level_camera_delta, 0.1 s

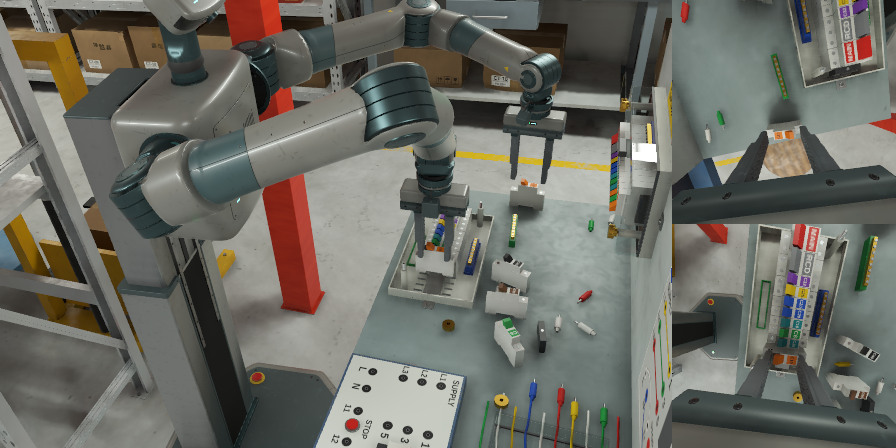R 124 888 1044, 0 100 0, 95 0 -32, 44. L 376 879 1288, 0 100 0, -91 0 41, 58. Base. Camera 977, -6 61 79, 100 9 0

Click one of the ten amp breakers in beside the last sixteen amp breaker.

R503508502500501500487 L500500500 B500500500
